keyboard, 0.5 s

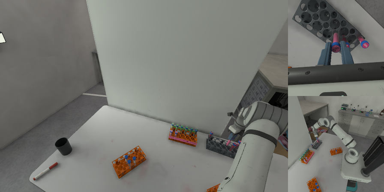R 607 726 534, 0 100 1, 94 -1 34, 19. Base. Camera 872, 0 57 82, 100 0 0

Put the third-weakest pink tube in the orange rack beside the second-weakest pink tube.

> a76 r65 w18 q1 x5
